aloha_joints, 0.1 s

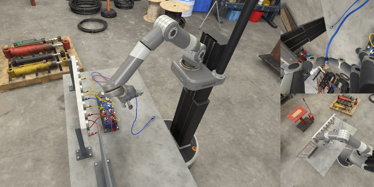R joints -18 49 -3 87 -42 107 -7, 483 74 1132, -62 -35 -70, 78 -26 -56, 7, tips 0 -18 159, 30 96 175, 0 13 160, -30 96 176. Torso joints 969. Base. Camera 836 868 1989, -32 -65 -69, -93 37 8
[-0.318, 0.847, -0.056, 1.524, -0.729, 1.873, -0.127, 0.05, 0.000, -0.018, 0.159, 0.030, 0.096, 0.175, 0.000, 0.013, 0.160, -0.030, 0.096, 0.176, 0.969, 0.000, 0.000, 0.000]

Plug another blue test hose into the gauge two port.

[-0.401, 0.926, -0.033, 1.412, -0.951, 1.982, -0.408, 0.00, 0.000, 0.001, 0.146, 0.030, 0.096, 0.175, 0.000, -0.016, 0.139, -0.030, 0.095, 0.176, 0.969, 0.000, 0.000, 0.000]
